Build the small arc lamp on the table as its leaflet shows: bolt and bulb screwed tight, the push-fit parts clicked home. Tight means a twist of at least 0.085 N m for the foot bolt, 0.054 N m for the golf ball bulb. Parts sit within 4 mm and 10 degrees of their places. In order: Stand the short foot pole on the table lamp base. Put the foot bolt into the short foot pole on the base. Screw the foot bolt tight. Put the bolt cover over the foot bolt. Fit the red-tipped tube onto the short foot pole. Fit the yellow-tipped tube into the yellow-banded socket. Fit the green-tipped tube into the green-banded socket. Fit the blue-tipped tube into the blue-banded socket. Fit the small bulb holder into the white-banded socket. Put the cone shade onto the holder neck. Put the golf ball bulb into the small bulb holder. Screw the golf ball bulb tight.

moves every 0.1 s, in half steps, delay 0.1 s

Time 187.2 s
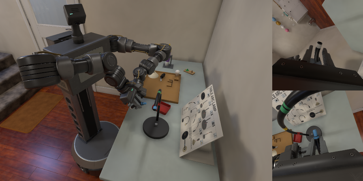C538 R505638393554584503475519405015e426562351 L495645397484534407587550504033e547617511

L503494515
L505488530
L513484536
R495498497500496500500 L520484531
R477494474494478499500e459502471 L535486516
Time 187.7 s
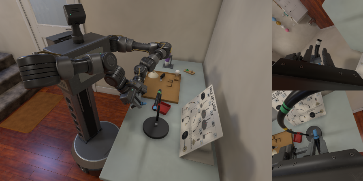C538 R505638393554584503475519405015e426562351 L496643401484534407587550504033e548616515

R459490449488456496500e422512447 L542488502
R453488430485440494500e404522438 L540488494
R462488423482432495500 L528490494502500496500
R481486424480428494500 L509492496509504480500
R498486427478426495500 L492494498516510461500
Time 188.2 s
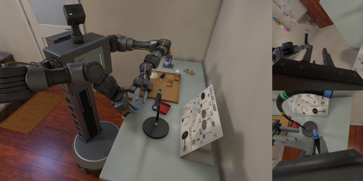C538 R497636379553583516518508402015e409566340 L505640403485535408587548504033e549613522

R512488430478428495500 L484488496522514446500e490392438
R522486428479428493500 L485482490526516439500
R536486428479428493500e539484521 L493472483527516435500
R551486434479428493500 L500466479528516438500
R573486444479428493500 L508458477527516435500
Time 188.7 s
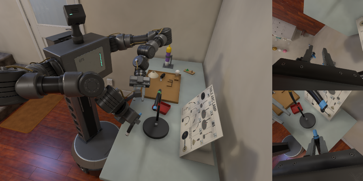C538 R501632361542585531571490430015e407567338 L502636400496557418600502497033e545588508

R587484460480434494500 L513454475527516435500
R574480496486456497500 L518446471527516437500
R548478530492478498500 L521442466528516438500
R518484534 L523432460527516437500
L529428454527514437500
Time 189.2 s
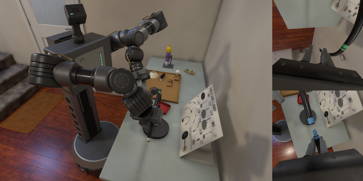C538 R518628359530588536592482465015e430563353 L507623393521570432585453477033e528561490

L542434443525514441500e411440442
L553452433521512448500e423464441
L552490440512508468500
R504500502 L540518455505504487500
L521524477
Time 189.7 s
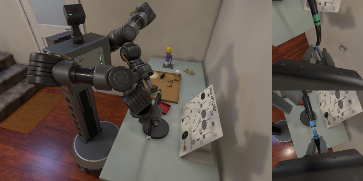C538 R517628359531588536592482465015e430563353 L517613379543568440557429460033e509549476

L506512492498500499500
hold
L497500501
hold
hold
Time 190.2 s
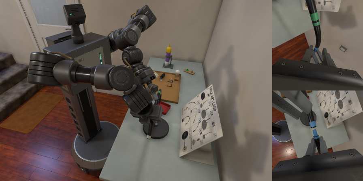C538 R517628359531588536592482465015e430563354 L518615377543567440557428460033e510552473

hold
hold
hold
R501498503500498500500 L507514490
R502496505 L517528480502500501500
R502496505499498502500 L522534475
